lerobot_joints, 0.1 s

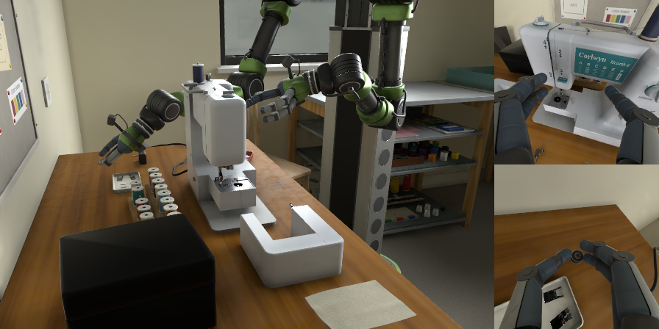R joints -12 27 68 -17 -47 122, 766 -201 58, 48 -67 -57, -62 -72 32, 14, tips 0 -16 145, 12 13 146, -12 17 146. L joints 16 -15 137 64 -78 51, 520 190 234, 93 -13 -34, -14 -99 0, 86, tips 0 52 146, 12 -51 146, -12 -51 146. Torso joints 542. Base. Camera 1106 934 433, -57 -75 -34, -80 60 0
{"right_j1.pos": -12.5, "right_j2.pos": 26.7, "right_j3.pos": 68.5, "right_j4.pos": -17.1, "right_j5.pos": -47.5, "right_j6.pos": 121.8, "right_grip.pos": 11, "right_thumb_x.pos": 0.0, "right_thumb_y.pos": -15.8, "right_thumb_z.pos": 144.7, "right_index_x.pos": 11.5, "right_index_y.pos": 13.0, "right_index_z.pos": 145.8, "right_middle_x.pos": -11.5, "right_middle_y.pos": 16.6, "right_middle_z.pos": 146.5, "left_j1.pos": 15.9, "left_j2.pos": -15.2, "left_j3.pos": 137.1, "left_j4.pos": 63.7, "left_j5.pos": -78.4, "left_j6.pos": 50.9, "left_grip.pos": 68, "left_thumb_x.pos": 0.0, "left_thumb_y.pos": 52.0, "left_thumb_z.pos": 145.6, "left_index_x.pos": 11.5, "left_index_y.pos": -51.2, "left_index_z.pos": 146.5, "left_middle_x.pos": -11.5, "left_middle_y.pos": -51.2, "left_middle_z.pos": 146.5, "t1.pos": 542.2, "forward.pos": 0.0, "left.pos": 0.0, "turn_left.pos": 0.0}

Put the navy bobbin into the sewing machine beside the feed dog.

{"right_j1.pos": -11.6, "right_j2.pos": 25.4, "right_j3.pos": 72.0, "right_j4.pos": -14.1, "right_j5.pos": -49.7, "right_j6.pos": 117.7, "right_grip.pos": 8, "right_thumb_x.pos": 0.0, "right_thumb_y.pos": -14.4, "right_thumb_z.pos": 144.6, "right_index_x.pos": 11.5, "right_index_y.pos": 12.9, "right_index_z.pos": 145.9, "right_middle_x.pos": -11.5, "right_middle_y.pos": 13.3, "right_middle_z.pos": 145.4, "left_j1.pos": 15.9, "left_j2.pos": -15.2, "left_j3.pos": 137.1, "left_j4.pos": 63.7, "left_j5.pos": -78.4, "left_j6.pos": 50.9, "left_grip.pos": 68, "left_thumb_x.pos": 0.0, "left_thumb_y.pos": 51.7, "left_thumb_z.pos": 145.3, "left_index_x.pos": 11.5, "left_index_y.pos": -51.2, "left_index_z.pos": 146.1, "left_middle_x.pos": -11.5, "left_middle_y.pos": -51.2, "left_middle_z.pos": 146.1, "t1.pos": 542.3, "forward.pos": 0.0, "left.pos": 0.0, "turn_left.pos": 0.0}
